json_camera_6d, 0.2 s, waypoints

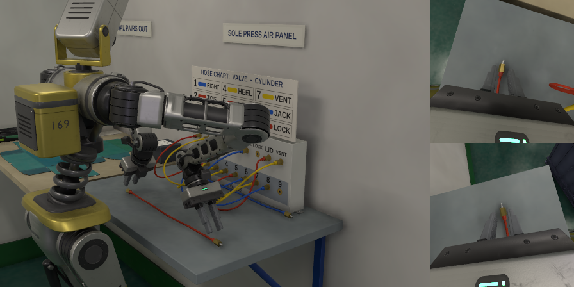R -4 233 1378, 35 90 -25, -80 15 -58, 24. L -298 133 1745, -36 66 66, 80 -15 59, 24. Base. Camera 617, 1 -97 -25
{"right": {"position": [-0.004, 0.233, 1.378], "rotation": [0.487, -0.406, -0.773, -0.800, 0.146, -0.581], "gripper": 0.024}, "left": {"position": [-0.298, 0.133, 1.745], "rotation": [-0.483, -0.737, 0.473, 0.797, -0.146, 0.586], "gripper": 0.024}, "base": [0.000, 0.000, 0.000]}

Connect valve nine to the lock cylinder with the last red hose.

{"right": {"position": [-0.002, 0.247, 1.378], "rotation": [0.490, -0.405, -0.772, -0.799, 0.147, -0.584], "gripper": 0.024}, "left": {"position": [-0.300, 0.148, 1.753], "rotation": [-0.485, -0.734, 0.475, 0.795, -0.144, 0.590], "gripper": 0.024}, "base": [0.000, 0.000, 0.000]}
